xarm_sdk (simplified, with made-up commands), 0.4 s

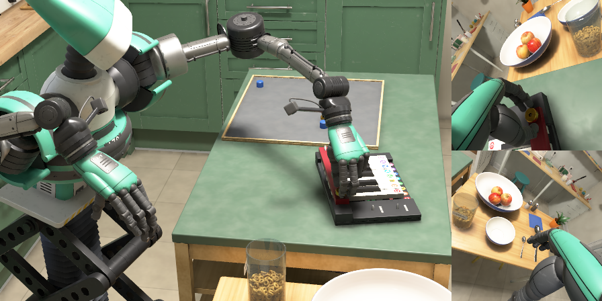R 402 -332 218, 1 0 -100, 100 1 1, 96, tips 15 -12 123, 21 106 124, 4 106 125, -13 107 122, -28 104 102. L 626 168 69, 0 1 -100, -68 74 0, 29, tips 15 -25 124, 23 -69 125, 5 -69 125, -10 -43 58, -21 -40 53. Base. Camera 1086 -1215 915, -42 78 -46, 89 45 -4
right.set_servo_cartesian([402.3, -331.7, 218.3, 179.7, -0.2, 90.5])
right.set_gripper_position(850)
right.move_thumb(15.0, -12.1, 123.1)
right.move_index(21.1, 105.7, 124.2)
right.move_middle(4.0, 106.3, 125.3)
right.move_ring(-12.5, 106.7, 121.6)
right.move_little(-28.1, 104.4, 102.2)
left.set_servo_cartesian([625.8, 168.5, 68.6, 179.8, 0.3, -137.5])
left.set_gripper_position(254)
left.move_thumb(15.5, -25.1, 124.2)
left.move_index(23.3, -68.5, 125.1)
left.move_middle(5.5, -69.1, 125.4)
left.move_ring(-9.9, -42.6, 58.4)
left.move_little(-21.2, -40.1, 53.2)
base.move(0.0, 0.0, 0.0)

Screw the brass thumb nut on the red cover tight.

right.set_servo_cartesian([402.6, -331.9, 218.2, 179.7, -0.2, 90.5])
right.move_thumb(14.9, -12.0, 123.1)
left.set_servo_cartesian([625.7, 166.3, 69.3, 180.4, 0.0, -107.1])
left.set_gripper_position(255)
left.move_thumb(15.1, -24.5, 124.3)
left.move_index(23.3, -68.2, 125.1)
left.move_middle(6.5, -69.0, 125.4)
left.move_ring(-9.9, -39.6, 62.7)
left.move_little(-21.2, -38.0, 56.5)
base.move(0.0, -0.1, 0.0)
